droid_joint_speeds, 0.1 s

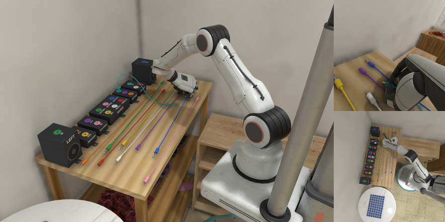R joints 19 49 81 -72 76 137, 633 -392 839, 25 -34 -91, -77 -64 2, 0, tips 24 59 154, 25 85 156, 9 63 93, -14 59 83, -31 58 76. Torso joints 503. Base. Camera -112 773 1620, 50 -67 -55, -80 -60 1

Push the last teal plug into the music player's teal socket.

[0.00, 0.01, -0.04, 0.00, 0.02, -0.03, 1.00, 0.000, 0.000, 0.000, 0.000, 0.000, 0.000, 0.000, 0.000, 0.000, 0.000, 0.000, 0.000, 0.000, 0.000, 0.000, 0.000, 0.000, 0.000, 0.00]
